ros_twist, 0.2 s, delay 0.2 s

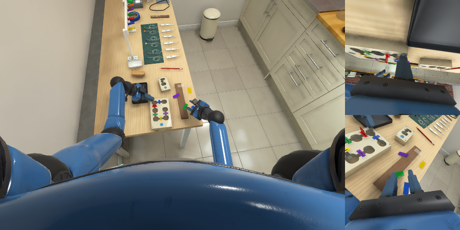R 506 -112 75, 67 42 -62, 73 -54 42, 31. L 569 124 48, 1 -70 -72, 100 2 0, 0. Camera 91 -1 821, 43 -1 -90, -1 -100 0

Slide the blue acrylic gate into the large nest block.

right_twist: {linear: {x: -0.001, y: -0.063, z: -0.096}, angular: {x: 0.52, y: 0.23, z: -0.31}}
right_gripper: {position: 0.031}
left_twist: {linear: {x: 0.000, y: 0.000, z: 0.000}, angular: {x: 0.00, y: 0.00, z: 0.00}}
left_gripper: {position: 0.000}
